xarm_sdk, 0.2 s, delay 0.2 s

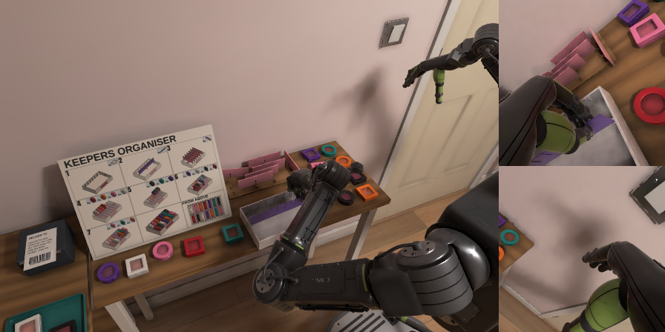R 450 -333 1077, 0 0 -100, 100 0 0, 96, tips 15 -12 123, 21 106 124, 4 106 125, -13 107 122, -28 104 102. L 453 120 857, 4 5 -100, -99 12 -3, 0, tips 15 -39 124, 24 -53 125, 6 -53 125, -10 -42 56, -22 -41 51. Base. Camera -24 613 1621, 61 -39 -69, -54 -84 -1
right.set_servo_cartesian([450.3, -333.1, 1077.3, -179.9, -0.1, 90.0])
right.set_gripper_position(850)
right.move_thumb(14.9, -11.9, 123.1)
right.move_index(21.1, 105.6, 124.2)
right.move_middle(3.9, 106.2, 125.3)
right.move_ring(-12.6, 106.7, 121.6)
right.move_little(-28.2, 104.3, 102.2)
left.set_servo_cartesian([452.9, 120.4, 857.4, -178.3, 3.3, -96.7])
left.set_gripper_position(0)
left.move_thumb(15.0, -39.4, 124.1)
left.move_index(23.6, -52.6, 125.3)
left.move_middle(6.5, -53.0, 125.2)
left.move_ring(-10.5, -42.2, 56.4)
left.move_little(-21.8, -41.2, 51.1)
base.move(0.0, 0.0, 0.0)

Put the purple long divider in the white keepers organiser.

right.set_servo_cartesian([450.2, -333.0, 1077.4, -180.0, 0.0, 90.0])
left.set_servo_cartesian([452.6, 118.9, 846.8, -178.5, 4.3, -96.7])
left.move_thumb(16.2, -50.3, 120.2)
left.move_index(22.9, -47.7, 123.8)
left.move_middle(5.7, -47.5, 122.4)
left.move_ring(-10.2, -42.0, 56.4)
left.move_little(-21.2, -40.8, 51.4)
base.move(0.0, -0.1, 0.0)
